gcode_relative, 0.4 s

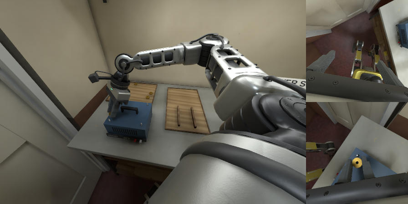R 434 -126 131, 6 47 -88, 99 -11 0, 24. L 282 192 366, 0 0 -100, 0 -100 0, 110. Base. Head -42 42. Camera 102 -57 450, 55 -50 -67, -67 -74 0

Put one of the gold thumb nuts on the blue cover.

T1 G91 G1 X3.7 Y18.8 Z-8.5 A0.0 B0.0 C-0.4 S0.0
